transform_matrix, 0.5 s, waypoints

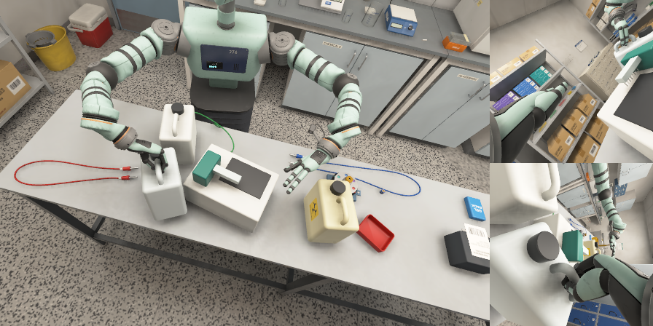R 645 -180 204, 49 12 -86, -24 97 0, 0, tips 14 43 100, 20 45 103, 5 43 102. L 670 228 227, 33 -32 -89, -67 59 -45, 25, tips 47 -87 62, 23 -121 81, 4 -129 86. Base. Camera 1003 6 853, -52 10 -85, 1 99 11
right matrix: -0.838 -0.239 0.491 0.645 -0.208 0.971 0.118 -0.180 -0.505 -0.004 -0.863 0.204; gripper: 0.000; thumb: 0.014 0.043 0.100; index: 0.020 0.045 0.103; middle: 0.005 0.043 0.102
left matrix: -0.671 -0.666 0.325 0.670 -0.741 0.591 -0.318 0.228 0.019 -0.454 -0.891 0.227; gripper: 0.025; thumb: 0.047 -0.087 0.062; index: 0.023 -0.121 0.081; middle: 0.004 -0.129 0.086
base: 0.000 0.000 0.000

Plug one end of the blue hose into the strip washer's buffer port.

right matrix: -0.845 -0.215 0.489 0.619 -0.183 0.976 0.114 -0.194 -0.502 0.006 -0.865 0.234; thumb: 0.021 0.076 0.073; index: 0.015 0.025 0.092; middle: 0.003 0.027 0.091
left matrix: -0.671 -0.665 0.327 0.668 -0.741 0.590 -0.319 0.228 0.019 -0.457 -0.889 0.228; thumb: 0.046 -0.087 0.062; middle: 0.003 -0.129 0.085
